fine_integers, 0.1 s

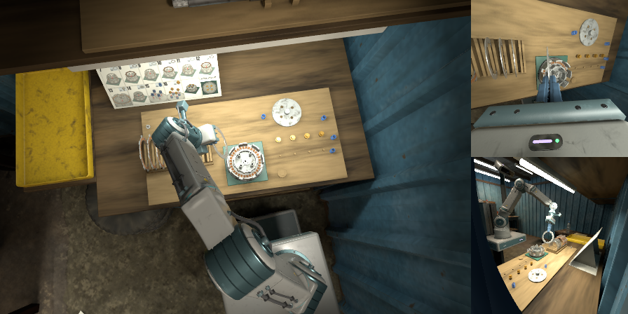R 519 139 223, 7 -40 -91, 2 -92 40, 2. Base. Camera 284 122 1128, 18 -5 -98, -23 -97 0
51908,13943,22333,27278,439,949,152,0,0,0

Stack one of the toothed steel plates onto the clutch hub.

49689,12788,22431,25670,1110,1346,4,-2,2,-5
